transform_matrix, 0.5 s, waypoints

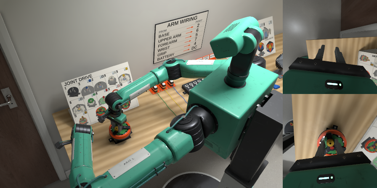R 508 234 910, 0 0 -100, 99 17 0, 33. L 509 504 945, 30 17 -94, 86 -48 18, 36. Base. Camera -191 769 1996, 50 -52 -69, -72 -70 1
right matrix: -0.166 0.986 0.001 0.508 0.986 0.166 0.000 0.234 -0.001 0.001 -1.000 0.910; gripper: 0.033
left matrix: 0.424 0.856 0.296 0.509 0.857 -0.485 0.174 0.504 0.293 0.179 -0.939 0.945; gripper: 0.036
base: 0.000 0.000 0.000

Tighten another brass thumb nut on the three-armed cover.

right matrix: -0.964 0.265 0.003 0.509 0.265 0.964 0.001 0.234 -0.002 0.001 -1.000 0.910
left matrix: 0.424 0.856 0.295 0.509 0.857 -0.485 0.174 0.504 0.292 0.179 -0.939 0.945
